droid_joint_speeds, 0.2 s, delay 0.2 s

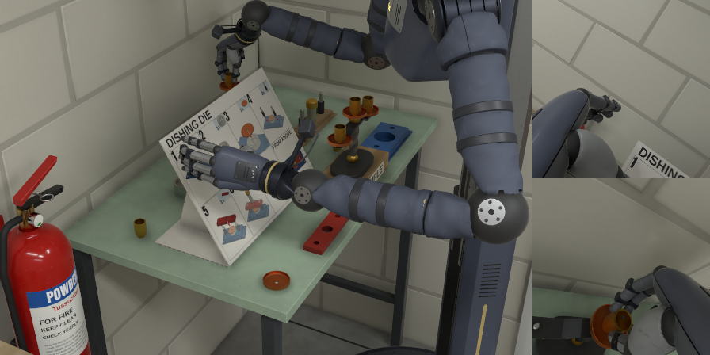R joints -3 23 16 106 -3 -83 48, 440 -489 172, 1 0 -100, 53 -85 1, 17, tips 12 31 123, 24 62 124, 7 64 125, -10 40 59, -22 41 53. L joints -9 41 -23 113 19 7 82, 474 135 304, 36 -91 -18, -90 -29 -32, 96, tips 15 12 123, 21 -106 124, 4 -106 125, -13 -107 122, -28 -104 102. Torso joints 943. Base. Camera 447 1398 989, -5 -86 -51, -100 6 -2

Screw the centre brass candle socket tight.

[0.54, -0.29, 0.06, -0.52, -0.71, -0.65, 0.91, 1.00, 0.000, -0.020, 0.009, 0.002, 0.011, 0.006, 0.000, 0.009, 0.006, 0.000, 0.004, -0.005, -0.001, 0.004, -0.006, 0.02, 0.01, -0.01, -0.02, 0.01, 0.01, 0.01, 0.00, 0.000, 0.000, 0.000, 0.000, 0.000, 0.000, 0.000, 0.000, 0.000, 0.000, 0.000, 0.000, 0.000, 0.000, 0.000, -0.001, 0.000, 0.000, 0.00]
